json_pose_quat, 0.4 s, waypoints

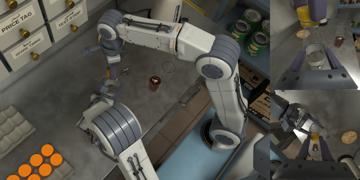R 703 -53 1138, 0 0 -100, 85 -52 0, 30. L 711 -71 1022, 37 -83 -42, -91 -40 0, 61. Camera 365 294 1929, 26 -39 -88, -74 -67 8
{"right": {"position": [0.703, -0.053, 1.138], "rotation": [0.002, -0.872, -0.489, 0.000], "gripper": 0.030}, "left": {"position": [0.711, -0.071, 1.022], "rotation": [0.292, 0.707, -0.461, 0.450], "gripper": 0.061}}

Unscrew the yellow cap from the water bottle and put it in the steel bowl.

{"right": {"position": [0.704, -0.053, 1.138], "rotation": [0.002, -0.738, -0.675, 0.001], "gripper": 0.021}, "left": {"position": [0.711, -0.071, 1.023], "rotation": [0.294, 0.706, -0.463, 0.448], "gripper": 0.051}}
